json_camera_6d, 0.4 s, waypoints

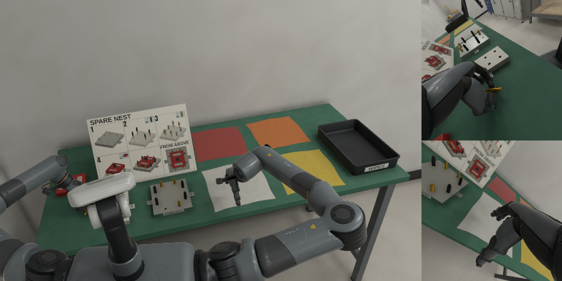R 86 185 1217, 6 82 57, -19 -56 81, 96, tips 17 -13 122, 29 106 123, 6 107 125, -18 107 121. L -478 275 1290, 4 91 42, -99 10 -13, 0, tips 17 -34 107, 25 -57 109, 6 -45 65, -13 -42 58. Base. Camera 1778, -6 -82 -58
{"right": {"position": [0.086, 0.185, 1.217], "rotation": [-0.980, 0.157, -0.123, -0.191, -0.556, 0.809], "gripper": 0.096, "thumb": [0.017, -0.013, 0.122], "index": [0.029, 0.106, 0.123], "middle": [0.006, 0.107, 0.125], "ring": [-0.018, 0.107, 0.121]}, "left": {"position": [-0.478, 0.275, 1.290], "rotation": [0.160, 0.411, -0.897, -0.986, 0.103, -0.129], "gripper": 0.000, "thumb": [0.017, -0.034, 0.107], "index": [0.025, -0.057, 0.109], "middle": [0.006, -0.045, 0.065], "ring": [-0.013, -0.042, 0.058]}, "base": [0.000, 0.000, 0.000]}

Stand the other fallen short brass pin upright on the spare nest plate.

{"right": {"position": [0.086, 0.186, 1.217], "rotation": [-0.980, 0.157, -0.124, -0.191, -0.555, 0.809], "gripper": 0.096, "thumb": [0.017, -0.013, 0.122], "index": [0.029, 0.106, 0.124], "middle": [0.006, 0.107, 0.125], "ring": [-0.018, 0.107, 0.121]}, "left": {"position": [-0.437, 0.217, 1.254], "rotation": [0.196, 0.549, -0.812, -0.979, 0.151, -0.134], "gripper": 0.000, "thumb": [0.018, -0.038, 0.106], "index": [0.025, -0.053, 0.107], "middle": [0.006, -0.045, 0.065], "ring": [-0.013, -0.041, 0.059]}, "base": [0.000, 0.000, -0.001]}
